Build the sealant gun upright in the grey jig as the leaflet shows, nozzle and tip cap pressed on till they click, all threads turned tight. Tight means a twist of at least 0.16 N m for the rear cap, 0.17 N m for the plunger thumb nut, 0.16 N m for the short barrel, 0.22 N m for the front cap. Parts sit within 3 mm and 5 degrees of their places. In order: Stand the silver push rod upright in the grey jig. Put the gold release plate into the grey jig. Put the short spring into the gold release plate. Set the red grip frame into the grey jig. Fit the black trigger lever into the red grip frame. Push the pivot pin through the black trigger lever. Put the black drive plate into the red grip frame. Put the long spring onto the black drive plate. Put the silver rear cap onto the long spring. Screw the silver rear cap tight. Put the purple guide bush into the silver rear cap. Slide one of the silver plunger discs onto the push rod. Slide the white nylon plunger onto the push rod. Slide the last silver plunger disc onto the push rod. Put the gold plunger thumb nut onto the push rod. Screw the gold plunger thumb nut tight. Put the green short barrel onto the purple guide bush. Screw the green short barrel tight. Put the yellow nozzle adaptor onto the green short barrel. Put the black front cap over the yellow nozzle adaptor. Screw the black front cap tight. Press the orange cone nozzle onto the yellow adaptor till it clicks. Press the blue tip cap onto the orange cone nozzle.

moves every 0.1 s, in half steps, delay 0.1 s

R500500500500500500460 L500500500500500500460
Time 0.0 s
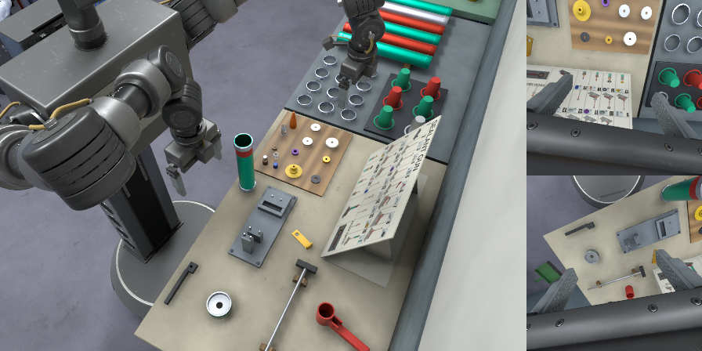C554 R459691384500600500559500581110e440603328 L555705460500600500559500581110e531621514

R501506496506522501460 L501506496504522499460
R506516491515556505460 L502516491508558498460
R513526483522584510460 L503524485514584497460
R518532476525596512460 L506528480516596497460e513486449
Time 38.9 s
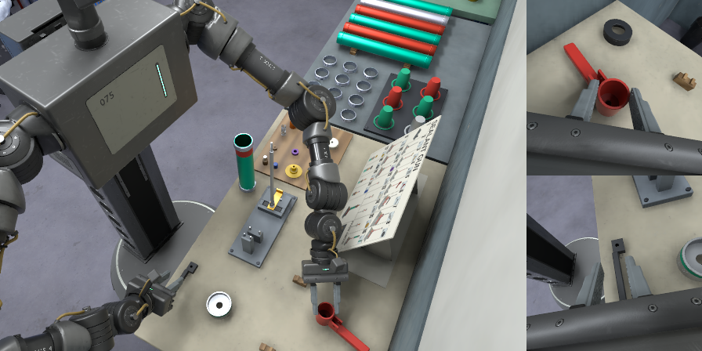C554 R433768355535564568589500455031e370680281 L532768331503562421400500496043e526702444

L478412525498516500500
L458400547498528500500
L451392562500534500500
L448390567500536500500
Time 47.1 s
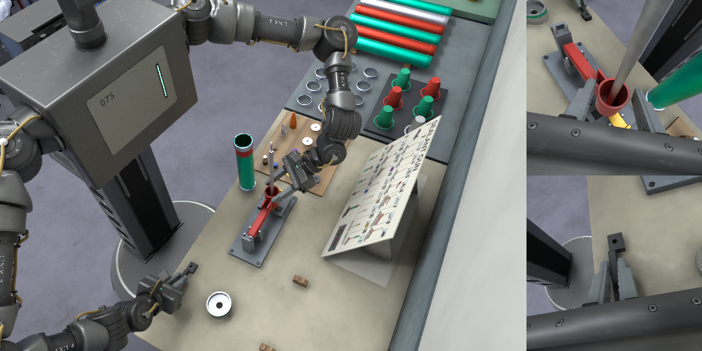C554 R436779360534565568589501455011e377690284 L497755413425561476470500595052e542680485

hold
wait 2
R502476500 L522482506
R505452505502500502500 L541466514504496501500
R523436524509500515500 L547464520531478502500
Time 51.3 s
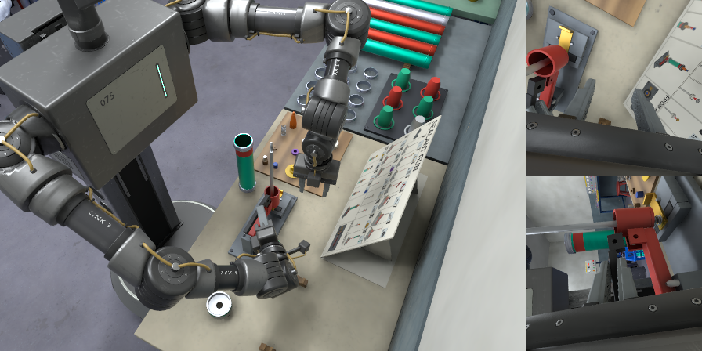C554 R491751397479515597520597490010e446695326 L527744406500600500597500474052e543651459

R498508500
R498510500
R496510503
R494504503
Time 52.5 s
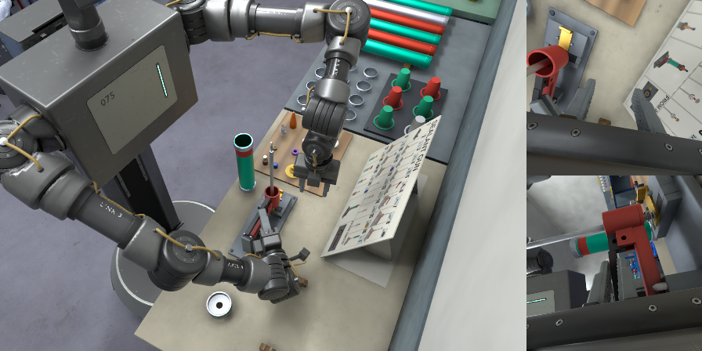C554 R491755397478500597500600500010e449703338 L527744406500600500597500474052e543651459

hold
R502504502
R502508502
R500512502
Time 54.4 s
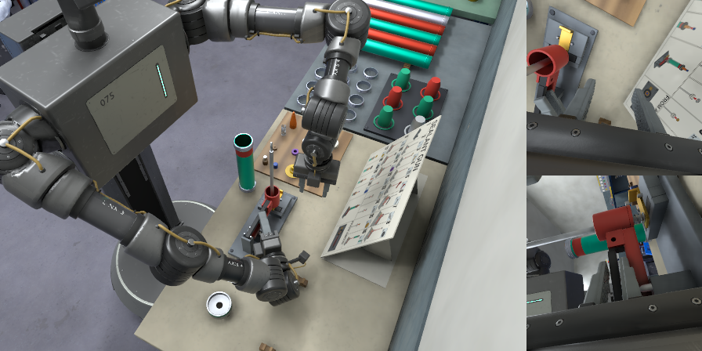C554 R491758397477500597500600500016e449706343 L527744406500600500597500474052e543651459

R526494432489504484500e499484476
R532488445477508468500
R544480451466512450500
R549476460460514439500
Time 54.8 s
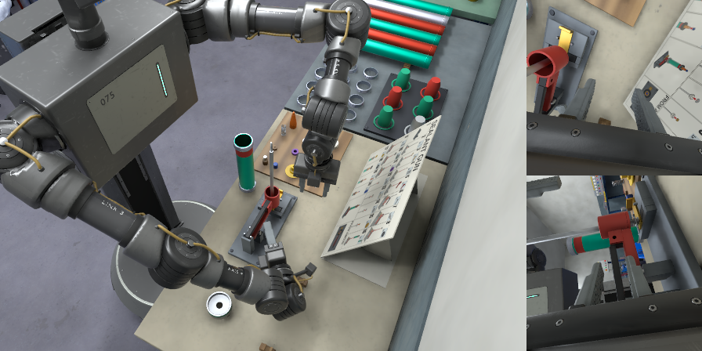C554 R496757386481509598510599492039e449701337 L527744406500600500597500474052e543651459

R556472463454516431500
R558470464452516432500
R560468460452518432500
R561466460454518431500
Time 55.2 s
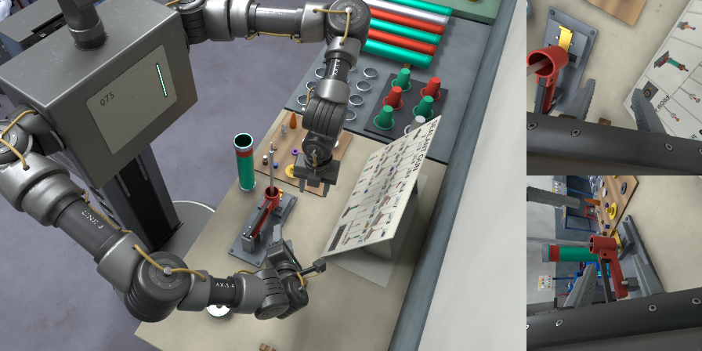C554 R507752378502542591549578462050e445684316 L527744406500600500597500474052e543651459

R561466458454518431500
R561464460454516431500
R556466461457516437500
R550468464463514444500
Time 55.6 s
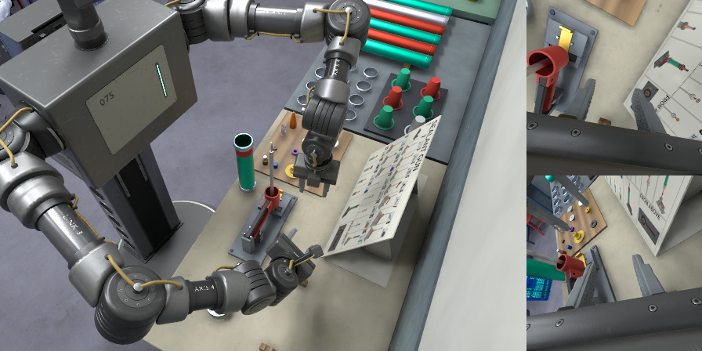C554 R519745370537559572571532437050e439672305 L527744406500600500597500474052e543651459

R532478476475510464500
hold
hold
hold
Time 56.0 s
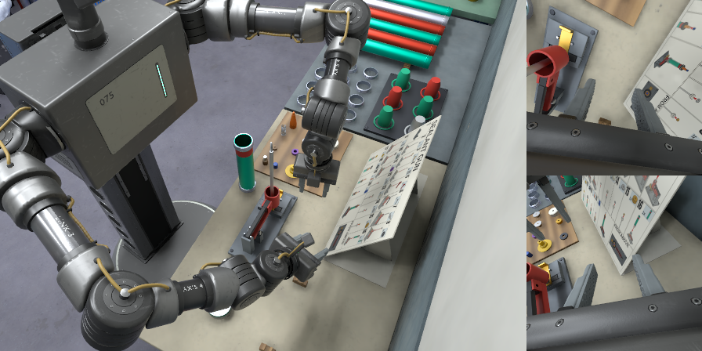C554 R526741365557558558571500430050e436669302 L527744406500600500597500474052e543651459

B500500502
R500500500 B500500507
B500500515
B500500524
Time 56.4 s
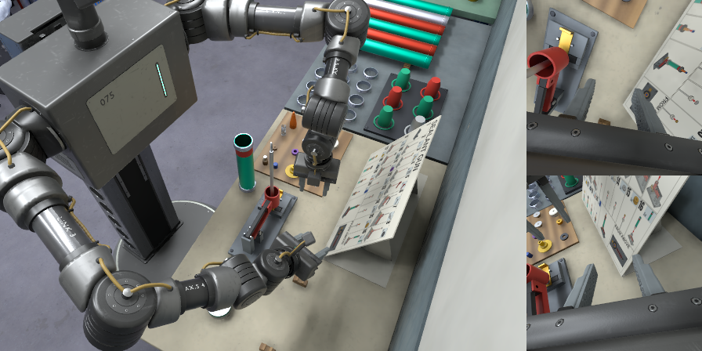C554 R527741367557558559572501430050e437669302 L527744407500600500597500475052e543651460

R501500504 L501500504 B500500532
B500500539
B500500546
R500500502 L500500502 B500500553
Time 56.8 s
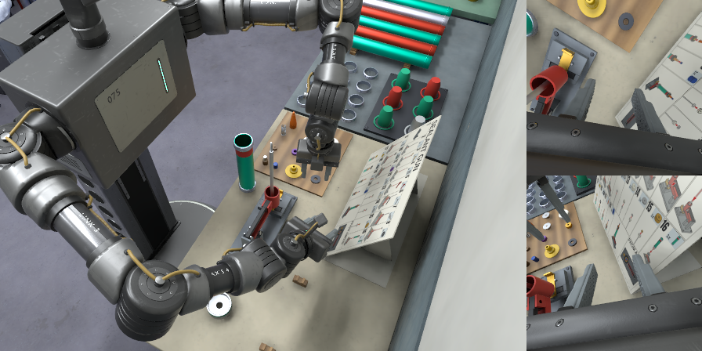C554 R533741380550558564578501438050e449669306 L529744421500600500599500485052e541651473

B500500559
B500500564
B500500569
B500500573
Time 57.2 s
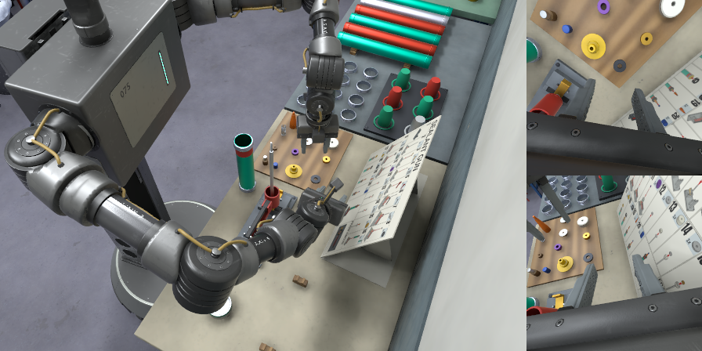C554 R542741410536558573590501456050e477669321 L530744449500600500600500506052e528651504

B500500577
R500498502 B500500579
L498498502500498498500 B500500582
B500500583
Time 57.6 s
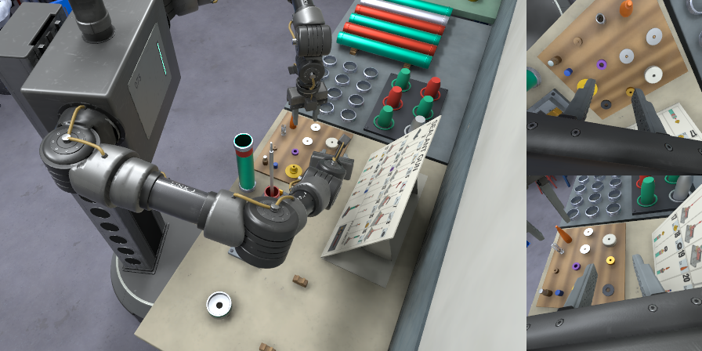C554 R544741445518558580598501478050e501669343 L523744480500600500596500530052e508651533

L498498500500500500500 B500500585
B500500584
R498500500 L500500500 B500500582
B500500580
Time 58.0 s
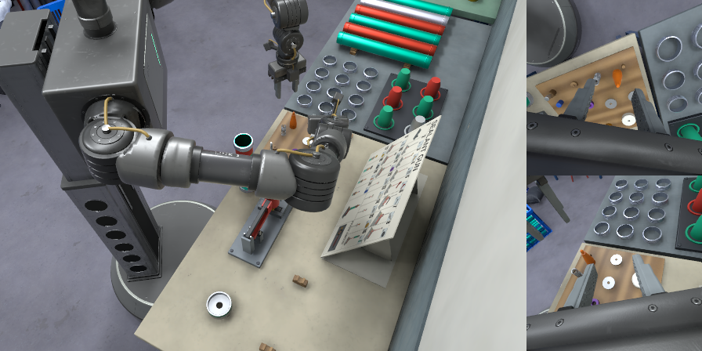C554 R537741481497558582600501503050e521669372 L508744510500600500585500553052e480651558

B500500578
B500500576
B500500570
B500500565
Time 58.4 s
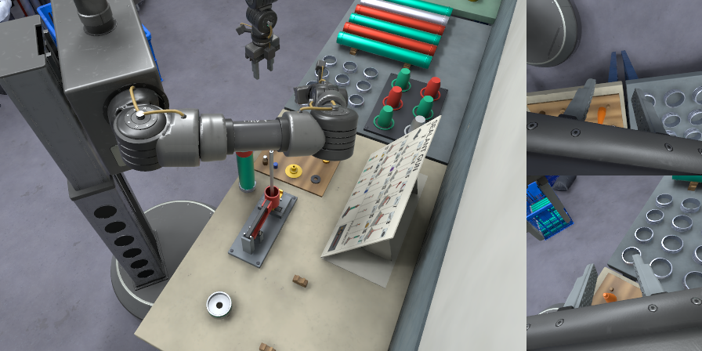C554 R523741511479558579597501526050e532669401 L488744532500600500571500571052e450651573

B500500559
R501498496 L502498498 B500500555
B500500548
B500500541
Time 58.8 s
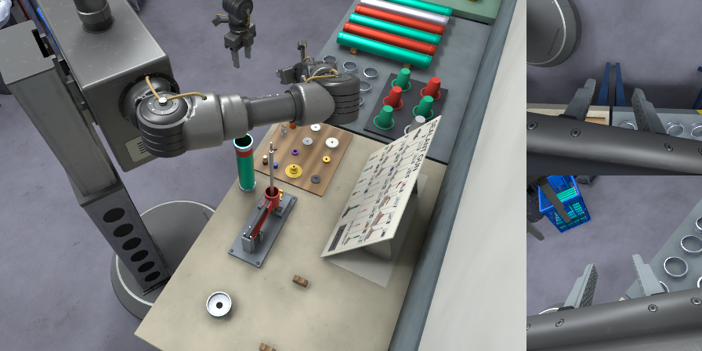C554 R510741529467558575592501540050e536669419 L473744545500600500560500580052e432651579

L502500498 B500500534
R502500498 B500500526
B500500518
R504500497 L502500498 B500500510
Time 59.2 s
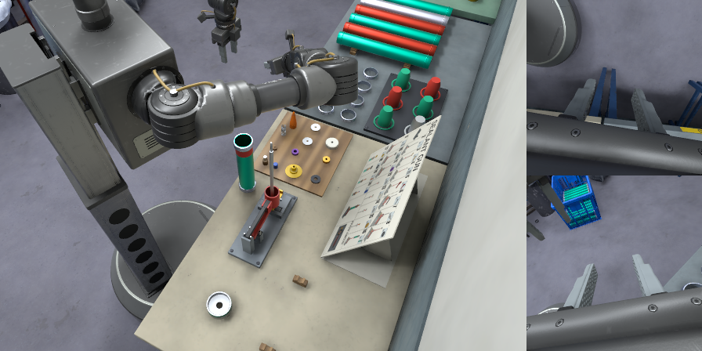C554 R501741539460558571588501548050e537669433 L462744551500600500552500586052e417651581

B496500503
B485500500
B472500499
B466500500
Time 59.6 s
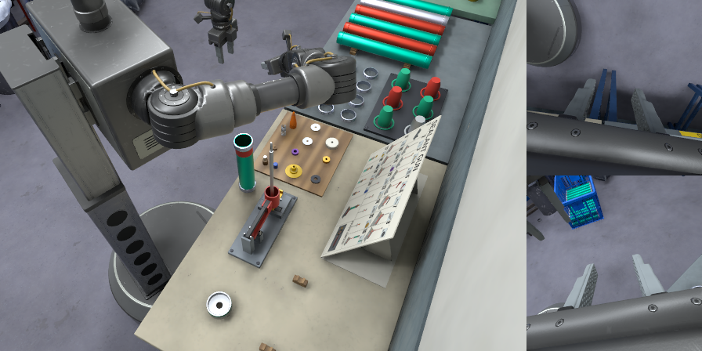C554 R496742537459558571587501549050e532669432 L457745548500600499551501586052e410651578

B471500500
B484500500
B496500494
B502500484
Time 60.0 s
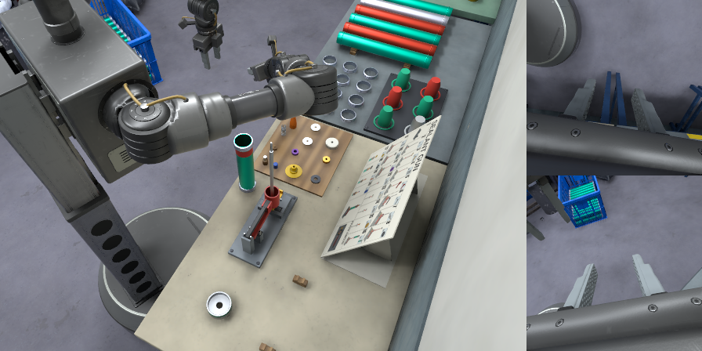C554 R488740530460558571587500549050e526669427 L449743542501600500551499586052e403651573

B502500471
R499496494 L499496494 B500500459
L498494492 B499500448
B499500439
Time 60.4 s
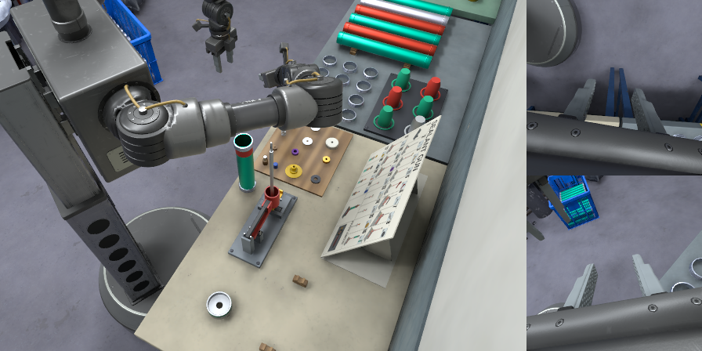C554 R499741521467558574591501540050e526669416 L461744536500600500559500581052e415651572

R504502499 L504502499500502500500 B500500432
B500500427
B500500425
B500500422
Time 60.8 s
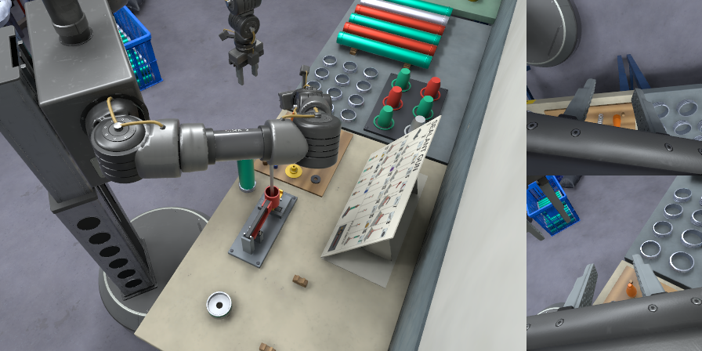C554 R518741492485558580598501518050e519669381 L485745516500600499577500564052e451651559

B500500423
B500500426
B500500431
B500500438
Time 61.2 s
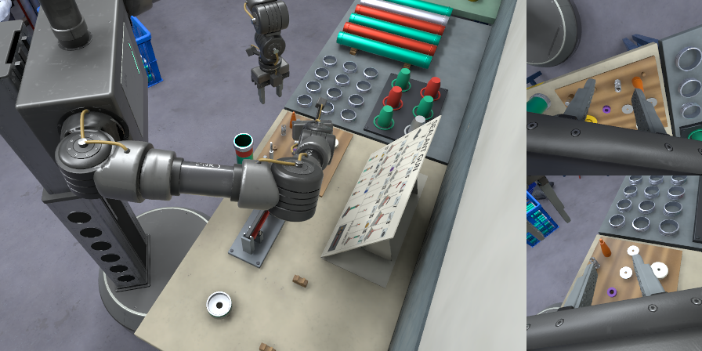C554 R529741461503558582600501496050e505669353 L502744492500600500589500545052e479651542

B500500447
L498498502 B500500456
R498500502 B500500467
B500500480
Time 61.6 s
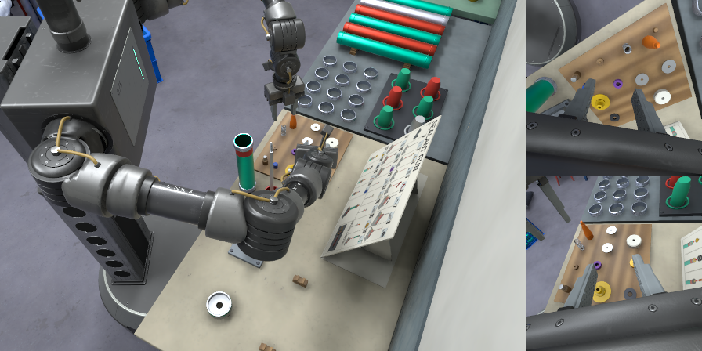C554 R532741442514558581599501483050e496669340 L510744476500600500594500534052e491651531

R499500504 B500500492
L499500504500498500500
hold
hold
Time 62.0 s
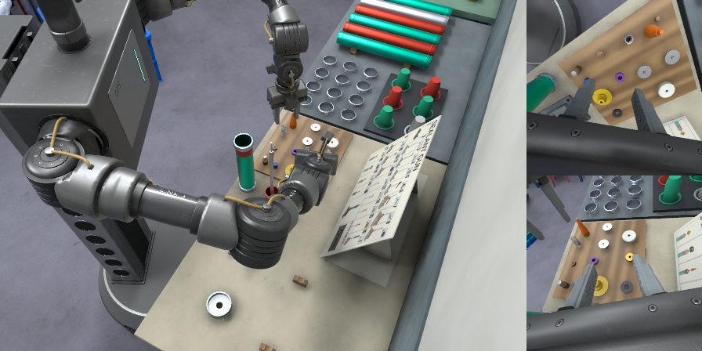C554 R533741439516558580598501480050e493669336 L511744474500600500595500532052e495651527

hold
R499524494 L480512481500500500481
R500552490 L460526463
R499580482500502500500 L438538445500502500500
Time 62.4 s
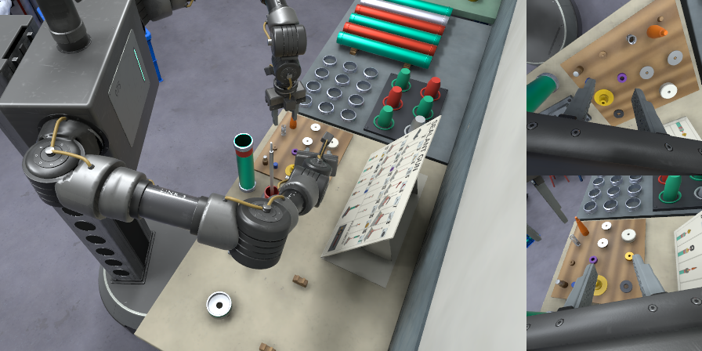C554 R532746439515558580598501481050e492672337 L507747471500600500595500532048e496653525

R500592480 L428544434
R499588486502502500500 L434552441500502500500
R502570500502502498500 L453552458500502500500
R501546506 L475542478
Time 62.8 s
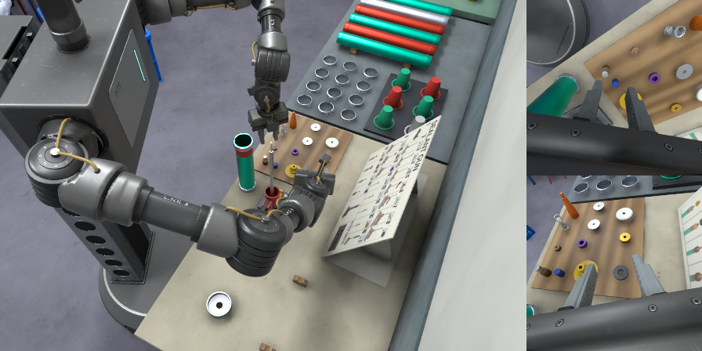C554 R533762436517557581598500479050e490685339 L495756459500600500595500531033e499662514

R502528508 L488530490
R501512504 L495514497
L498504498
hold
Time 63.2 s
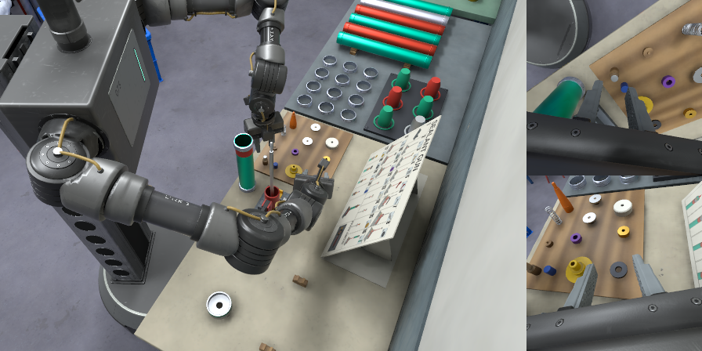C554 R533766437517557580598500479050e489688341 L493760458500600500595500531033e499666512

R500498500
hold
hold
L500528500
L500554502e497534493
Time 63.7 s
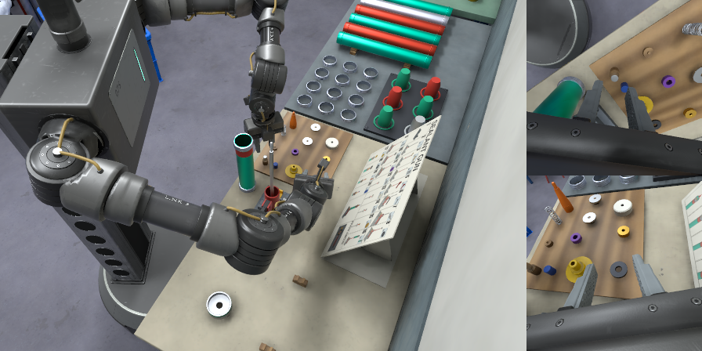C554 R533766437517557580598500479050e489688341 L493760458500600500595500531033e499666512

L500562502
L502550502
L500530500
L500512500500502500500
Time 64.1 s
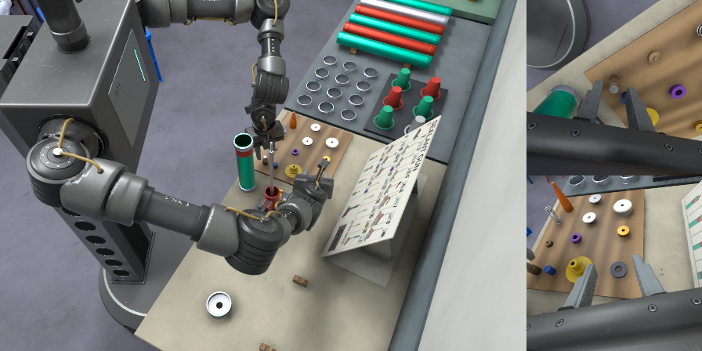C554 R533766437517557580598500479050e489688341 L494771458500600500595500531033e498673511

L500500500
L500498500500500500467
hold
hold
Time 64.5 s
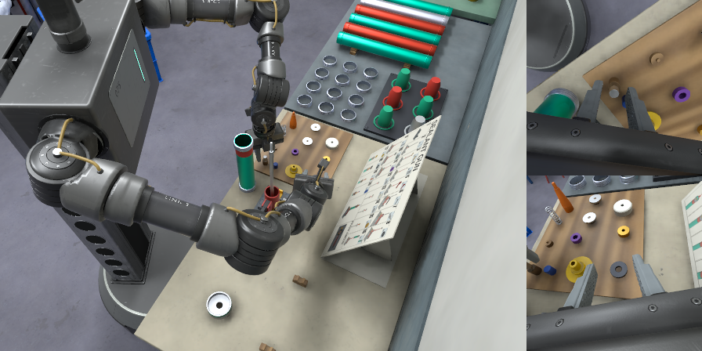C554 R533766437517557580598500479050e489688341 L493773458500600500595500530033e498674511

hold
hold
hold
hold
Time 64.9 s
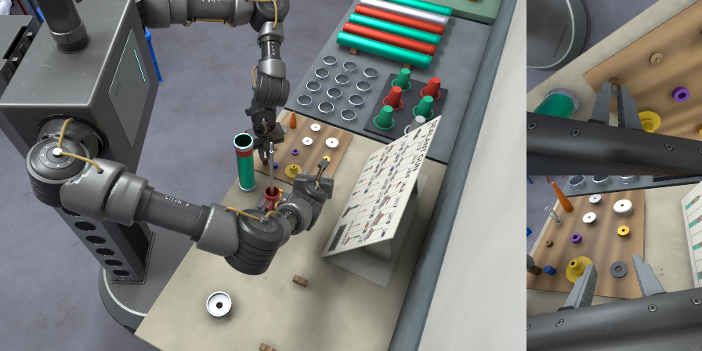C554 R533766437517557580598500479050e489688341 L494772458500600500595500530011e498674511

hold
L500472500
L496446499498500502500
L476440490486498511500
L450456485470498522500
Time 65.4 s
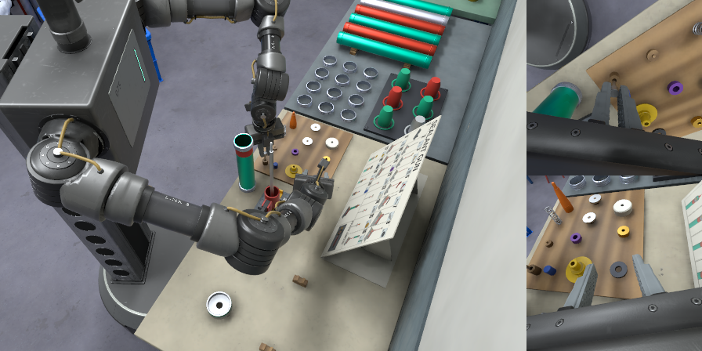C554 R533766437517557580598500479050e489688341 L493766458499600499595502530011e499670512

L431468479453496533500
L421472472444494539500e447534618
L422474466440490540500e438544612
L425476461439486540500
